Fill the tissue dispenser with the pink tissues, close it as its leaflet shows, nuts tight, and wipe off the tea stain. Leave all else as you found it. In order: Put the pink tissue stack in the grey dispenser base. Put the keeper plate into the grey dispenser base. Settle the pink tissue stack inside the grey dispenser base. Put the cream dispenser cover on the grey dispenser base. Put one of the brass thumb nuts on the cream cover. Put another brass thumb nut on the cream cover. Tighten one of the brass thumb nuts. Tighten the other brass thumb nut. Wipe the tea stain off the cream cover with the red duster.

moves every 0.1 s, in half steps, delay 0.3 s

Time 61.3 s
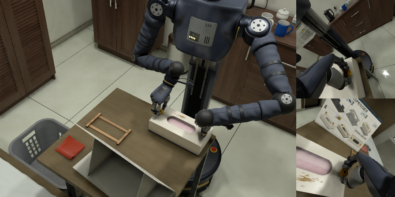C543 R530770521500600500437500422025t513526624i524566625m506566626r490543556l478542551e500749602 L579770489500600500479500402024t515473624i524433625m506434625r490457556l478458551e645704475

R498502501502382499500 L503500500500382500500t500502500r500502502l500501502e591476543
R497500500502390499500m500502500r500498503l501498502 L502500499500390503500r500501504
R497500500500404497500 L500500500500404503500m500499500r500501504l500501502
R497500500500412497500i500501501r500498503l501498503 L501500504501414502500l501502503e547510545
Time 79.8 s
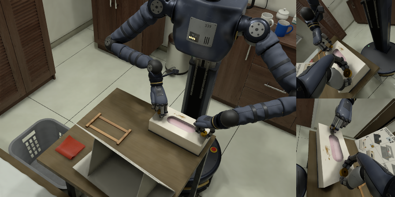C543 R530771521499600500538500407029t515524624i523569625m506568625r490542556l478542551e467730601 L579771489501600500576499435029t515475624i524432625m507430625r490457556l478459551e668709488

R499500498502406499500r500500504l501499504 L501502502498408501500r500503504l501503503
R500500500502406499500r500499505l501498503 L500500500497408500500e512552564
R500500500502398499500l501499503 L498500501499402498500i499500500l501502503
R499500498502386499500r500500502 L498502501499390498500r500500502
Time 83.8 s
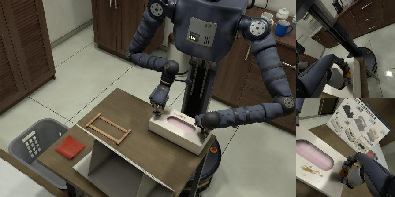C543 R530771521501600499440500420022t514527624i523564625m506564625r490543556l478542551e494747603 L580771489499600500483500401022t515473624i524437625m507435625r490457556l478458551e650715482

Rt503514496m500495498 Lt498492498m499507498
R502500499503496500500t502509498m500496499 L497500500500498500500t499494499i500503500m500505499
R502500499502488499500t500502500i500499500m500499500 L497500500500490500500t500499500i500501500m500501500
R500502497500470500500t500498500i500501500m500501500 L497500500500470500500t500501500i500499500m500499500
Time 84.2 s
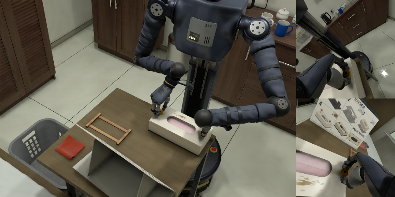C543 R530771521500600499427500432022t514527624i523564625m506565625r490543556l478542551e504750600 L580771489500600500466500406022t514472624i524436625m507434626r490457556l478458551e643715480

R500502497501430502500t500497500i500502500m500502500 L497500500500430500500t500502500i500497500m500498500
R500502500501394502500t500497500i500503500m500503500e367442521 L497500500498396501500t500503500i500496500m500497500
R498502501502380499500t499499500 L500500500500382500500
R498500504502380499500 L500500500500380500500
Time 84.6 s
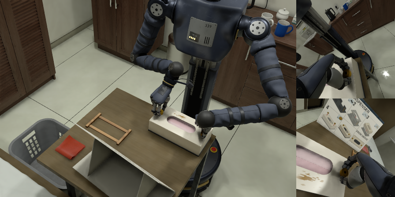C543 R530771521500600499439500421025t514525624i523565625m506566625r490543556l478542551e500749601 L580771489500600500482500402025t514473624i525435626m507432626r490457556l478458551e645715480

R500498503500382497500 L500500500500382500500i500498500r500501502l500500502
R500500503500384497500 L503500500498384501500m500500499r500502506l501502505
R498500501500390497500t500501500i500501500m500502500r500499502l500499502 L503500500498392501500i499499500r500501504l501503505
R497500500500396497500t501501500r500497504l501498503 L500498503500398503500r500503504l501502505e555508561
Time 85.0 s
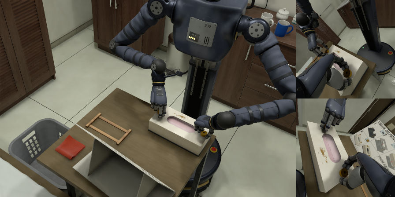C543 R530771521499600500521500402030t514523624i523567625m506568625r490543556l478542551e473735603 L579771489501600500563499422030t514476624i524432626m507430626r490457556l478458551e664714489

R496500498502402499500i500502501r500497505l501498506 L498498501500402503500r500502504l500500503e538532572
R499498498502406499500t501500500r500499506 L500500500498404501500l500500502
R500498500502402499500r500500504 L500500500498404501500l500500502
R500500500502392499500r500501503l500500502 L498500501500394500500r500499502e477586591
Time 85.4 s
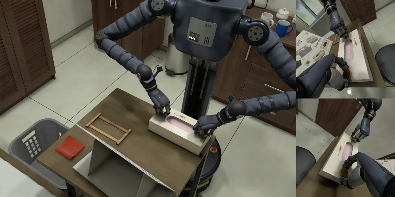C543 R530771521499600500584501446030t514524624i523568625m506570626r490541559l478540554e456718592 L579771489501600500600499490031t514476624i524430626m507430625r490460562l479461557e679712500

R502500499502384499500r500500502l500500502 L499500498499384498500
R502500499502378499500i501500500r500500502 L499500498498378497500
R501500502503376500500 L500500500498378497500
R501498502503378500500 L500500500499378498500t501500500
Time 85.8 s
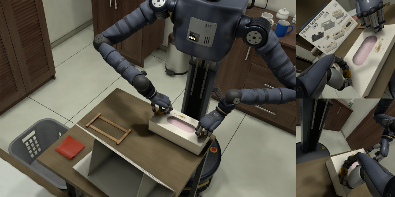C543 R530771521499600499598501518031t515524624i523570626m506570626r490541564l478539558e456713576 L579771489500600501579500561031t514476624i523430626m507430625r490460565l479460559e679724516

R500498500503390500500 L501500502499388498500e367564573
R497498500503432500500 L500498503499432496500
R500500500501474502500 L498498501499476496500
R501500502
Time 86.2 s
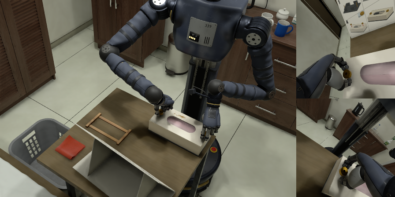C543 R530771521501600499548500588031t515524624i524570626m506570626r490540566l478539559e466713555 L579771489498600501503499600031t515476624i523430626m507430625r490460566l479460559e657746539

hold
L501500502500500500500
Rt500501500i500498500m500499500 Lt500499500i500502500m500501500
Rt500505500i500494500m500495500 L500500500t500495500i500506500m500505500
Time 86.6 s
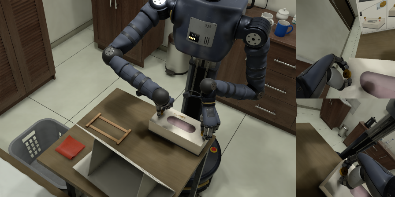C543 R530771521500600500529500596031t515524624i524570626m506570626r490540566l478539559e470712548 L579771489500600500483500599031t515476624i523430626m507430625r490460566l479460559e645751543

R500500500500502500500 L500500500500502500500
Rt500502500i499497499m500498499 Lt500499500i500501500m499500500
R499500498500504500500t501503499i499496499m500499499 L500500500500504500500t500494498i500502499m499501499r500500499
R499500498500508500500t501508498i499494498m500497498r500500497l501500498 L499500498500508500500t501487496i499505498m499504498r500500497l500500497
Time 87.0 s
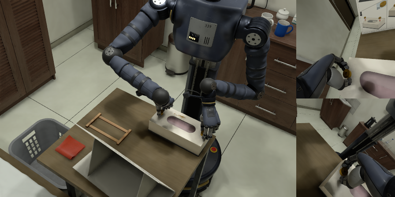C543 R530771521500600500529500596026t515526624i524568626m506568626r490540566l478539559e470712548 L579771489500600500483500599026t515475625i523434626m507433625r490460566l479460559e646751543

R500500500500512500500t502514496i499491497m500494497 L502500499500512500500t502482494i499508497m500507497l501500497
R500500500500540500500t502516495i498489497m500492497r500500497l501500497 L502500499500540500500t502482495r500500497
R500500500500582500500r500500497 L500500497500584500500t501481495i499509498m500507498r500500497l501499498
R500498500500608500500t502511497i499491498m500495499l500500498e452508585 L500500497500612500500l500500498e631426414
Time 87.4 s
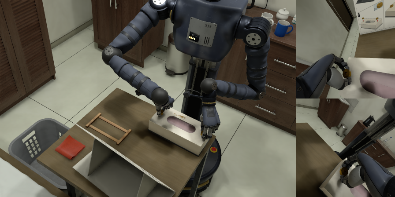C543 R530771521500600500534500594023t515529624i524567626m506566625r490540564l479539558e470712549 L579771489500600500488500599023t515473624i523435625m506434624r490460564l478460558e647750543

R500500500500618500500t502513497i499490498m500494499r500500497l500500498 L500500497501620502500r500500497l500500498
R500500500500618500500t503515496m500494498l500500498 L502500499501620502500r500500497l500500498
R499500498499614498500t503516495i498490497r500501497l500501498 L502500499501618502500t500483495i499506498m500505498l500499498
R499500498499608498500t503513496i498492497m500496498l500501498 L502500496501610502500t500485496m500504498r500499498l500499498
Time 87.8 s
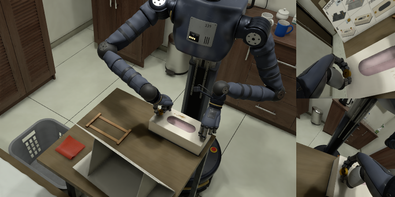C543 R530771521499600500582501557021t514529624i524566625m506565624r490540561l479540556e463714560 L579771490501600500549499587022t516472624i523436625m506435624r490460561l479460555e665742533

R500500500499600498500t502509498i498494498m500498499r500501498l500501498 L501500494502600503500t500487496i499505498l500499498
R500500500499594498500t502507499i498495499m500499500r500501498l500501498 L501500494502594503500m500504499
R502500499500592500500t502510498i499493499m500498500 L501500494501594502500t500486496r499499499l500499499
R502500499500592500500t502512497i499493498m500497499r499501499l500501499 L499500496500596503500t500483495i499508498m500506498
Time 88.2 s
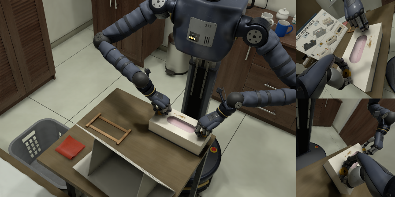C543 R530771521499600500597501477021t515529624i524565625m506564624r490541558l478541553e456714581 L580771490502600500598498522022t516472624i523436625m506435624r490460558l478459552e680720510

R502502499500598500500t502511497r499501499 L498500497501602502500t500482495i499509498m500507498r500499499
R502502499500608500500t503510497i499495498m500498499 L498500497501612502500t500481495i499510498m500508498r500498499
R502500499498616501500t503509498i499496499m500499500 L498500497501618502500
R502500499500620503500t504511498r500501500 L498500497503622500500t499483495i499509498m500507498
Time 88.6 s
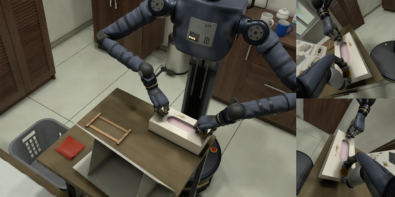C543 R530771521500600500561500421022t514528624i524565626m506564625r490542556l478542551e457719595 L580771489501600499589499454022t516472624i523435625m506435624r490459557l478458551e676713498

R503500498501620502500t504514496i499494498m500497499 L496500498502622499500t499485496i499507498m500506498
R502502496501620502500e648582476 L497500500500622500500t499488496i499506498m500504498
R503500498501598502500t504512497i499495499m500498499 L497500500500600500500t498490497i499505498e421482460
R503500498501552502500t505512497 L497500500502554499500t498491498i499504499m500503499
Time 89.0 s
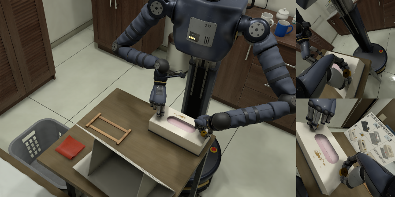C543 R530771521501600500480500402022t514527624i524565625m506564625r490543556l478542551e476737603 L580771489500600500522500402022t516472624i524436626m506435625r490457556l478458551e659716487

R502500499501516502500t505515496m499497499 Lt498489497i499505499
Rt506514496i499495498 Lt499486496i499507498m500506498
hold
R502500496501494502500t502508498i500497499m500499499 L497500500500496500500t499492498i499504499m500503499
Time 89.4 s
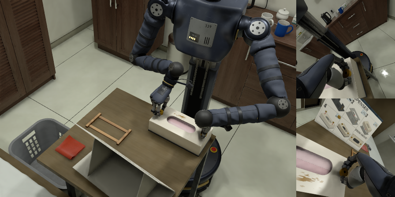C543 R530771521501600499431500428022t513527624i524564625m506564624r490543556l478542551e499749600 L580771489500600500466500406023t516472624i524435625m506434625r490457556l478458551e644715480

R502500496501486502500t499500500i500499500m501500500 L498500501500488500500t500499500i499500500m499500500
R502500496500462500500t499499500i500501500m501502500 L498500501500464500500t500502500i500498500m500498500
R500500497502424499500t500498500i500503500m500503500e404458516 L498500501500424500500t500503500i500497500m500497500
R500502500503394500500t500498500i500504500m500503500 L500500500499392498500t500503500i500497500m500497500
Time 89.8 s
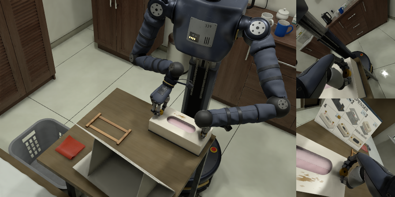C543 R530771521500600499432499426022t514527624i524565625m506564624r490543556l478542551e499749600 L580771489500600500468500405023t515472624i524435625m506434625r490457556l478458551e643715480

R500502503503382500500 L502500499499382498500t500502500m500498500
R500502503502380499500e371402491 L502500499500380500500i500498500r500501501l500500501
R500500503500382497500 L502500499498380501500r500502504l501502503
R498500501500386497500t500501500i500502500m500501500r500498503l501498502 L502500499498384501500r500501503l501503504
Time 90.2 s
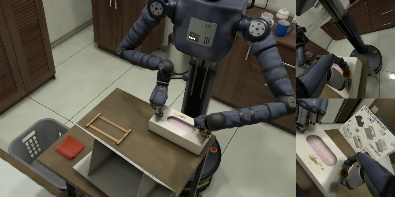C543 R530771521499600500485500401030t514523624i524568625m506567624r490543556l478542551e482741602 L579771489501600500528499404029t515476624i524432625m506431625r490457556l478458551e654715484

R497500500502394499500t501501500i500501500m500502501r500497504l500499503 L500498500500392503500r500501506l500501504
R496500498502400499500r500498506l501498505 L500498503500398503500l500500503e553514565
R497500500500404497500t501500500l500499504 L500500503500404503500m500499500r500501505l500500503e536536573
R497500500500406497500 L501500502498406501500r500501503
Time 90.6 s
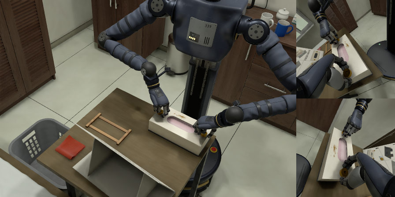C543 R530771521499600500565500424031t514523624i524570625m506568624r490542558l478541552e459722597 L580772489501600500591499459031t515476624i524430625m506431625r490459559l479460554e673712494

R500500500502402499500r500500502l500500502 L500500500497402500500r500500502l500500502
R502500499503392500500r500500502 L497500500499392498500r500500501e472592595
R502498499503384500500r500500502l501500502 L499500498499382498500r500500501
R500498500502380499500r500500502 L500500497497378500500l501501501
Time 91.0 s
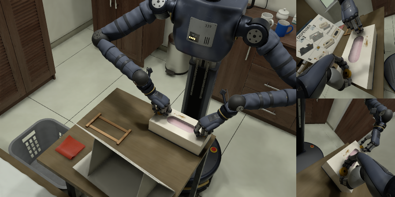C543 R530771521500600499599500484031t515524624i524570625m506570625r490540563l478540557e454712583 L580771489500600500596500528031t515476624i524430625m506430625r490460565l478460558e681716507

R500498500502380499500r500500502 L499498498497378500500
R500498500503380500500l500500501 L500498500498378497500e360586590
R500498500504402502500 L500500503499402496500
R500500500501448502500 L498498501500448497500
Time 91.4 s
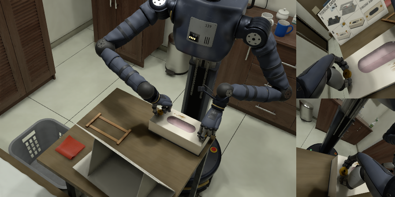C543 R530771521500600499578500563031t515524624i524570625m506570625r490540565l479539559e460712563 L579771489499600501541500591032t515476624i524430625m506430625r490460566l479461559e670737529

R500500500501484502500
L501500502
hold
hold
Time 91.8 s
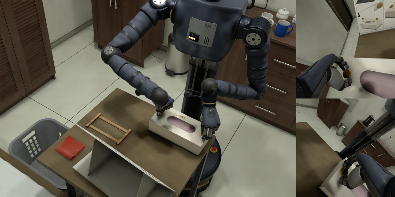C543 R530771521501600499533500594031t515524624i524570625m506570625r490540566l478539560e469710548 L579771489499600500486499599032t515477624i524430625m506430625r490460566l479461560e647750543

Rt500503500i500497500m500497500 Lt500497500i500504500m500503500
Rt500504500i500495500m500495500 Lt500495500i500505500m500504500
Rt500504500m500495500 Li500505500m500504500
Rt500504500i500501500m500500499 Lt500496500i500505500m500504500
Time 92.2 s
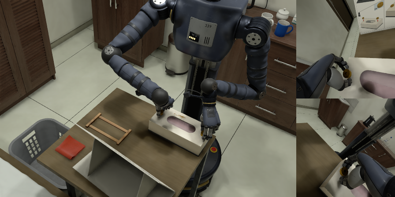C543 R530771521500600500532500595031t515524624i524570625m506570625r490540566l478539560e470710548 L579771489500600500486500599032t515477624i524430625m506430625r490460566l479461560e647750543

Rt500501500i500501500m500501499 Lt500501500i500501500m500502500
Rt501510497i499493498m500493497r500500499l501500499 Lt501489497i499506498m500505498r500500499l500500499
Rt502522492i498486496m499486495r500500497l501500497 Lt502475492i498512496m500510496r500500497l500500498
Rt504532487i498481494m499480493 Lt504465485i497517493m500515493l501500497
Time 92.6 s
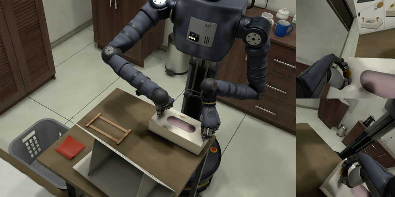C543 R530771521500600500532500595025t515528624i524568626m506568625r490540566l478539560e470710548 L579771489500600500486500599024t515473625i524435626m506434625r490460566l479461560e647750543

R500498500500504500500t503531487m499482493r500500497l501500497 L500500500500504500500t504467486i497517494r500500497
R502498499500528500500r500500497l500500498 L502500499500538500500t504467486i497518494m499516493r500500497l501499497
R502498499500558500500l500500498 L502500499500576500500r500500497
R502498499500574500500r500500497l500500498 L502500499498596501500r500500497l500500498e615438429
